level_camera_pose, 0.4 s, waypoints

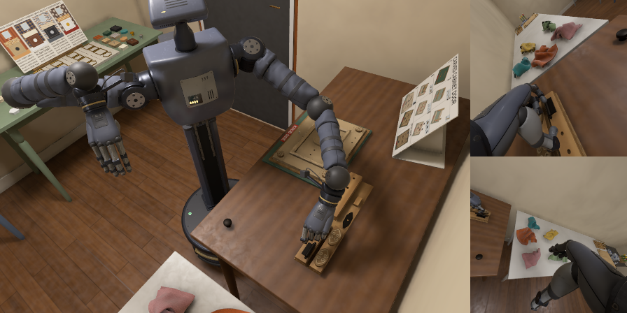R -375 600 606, 0 100 0, 38 0 -93, 96, tips 15 -12 123, 21 106 124, 4 106 125, -13 107 122, -28 104 102. L 147 983 550, 0 100 0, 62 0 79, 35, tips 15 -13 111, 15 -81 112, 6 -44 74, -10 -40 66, -21 -39 59. Base. Camera 1052, -8 72 68, 99 11 0
R406650402500600500538500407096t500500500i500500500m500500500r500500500l500500500 L537746388500600500562500579035t500500500i500500500m500500500r500500500l500500500 B500500500

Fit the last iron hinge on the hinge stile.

L533746379500600500561500579035m499501500
